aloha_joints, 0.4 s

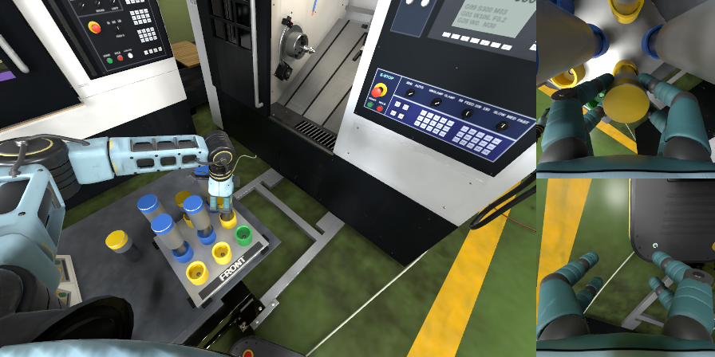R joints 8 15 -114 32 6 -15 17, 87 -234 509, 0 0 -100, 0 100 0, 63, tips 19 -40 131, 19 40 131, -19 40 131, -19 -40 131. L joints 77 56 -96 102 -104 81 64, 455 271 955, -2 10 -99, 96 27 1, 26, tips 19 21 130, 19 -21 130, -19 -24 131, -19 25 131. Torso joints 811. Base. Head 17 49. Camera 127 24 1508, 63 19 -75, 30 -96 0
[1.346, 0.973, -1.676, 1.783, -1.818, 1.407, 1.124, 0.23, 0.019, 0.021, 0.130, 0.019, -0.021, 0.130, -0.019, -0.024, 0.131, -0.019, 0.025, 0.131, 0.147, 0.269, -1.987, 0.563, 0.111, -0.261, 0.294, 0.57, 0.019, -0.040, 0.131, 0.019, 0.040, 0.131, -0.019, 0.040, 0.131, -0.019, -0.040, 0.131, 0.811, 0.000, 0.000, 0.000, 0.300, 0.850]

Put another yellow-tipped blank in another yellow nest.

[1.344, 0.977, -1.675, 1.789, -1.820, 1.404, 1.127, 0.47, 0.019, 0.039, 0.131, 0.019, -0.038, 0.131, -0.019, -0.040, 0.131, -0.019, 0.040, 0.131, 0.147, 0.271, -1.986, 0.567, 0.109, -0.262, 0.295, 0.57, 0.019, -0.039, 0.131, 0.019, 0.040, 0.131, -0.019, 0.040, 0.131, -0.019, -0.040, 0.131, 0.811, 0.000, 0.000, 0.000, 0.300, 0.850]
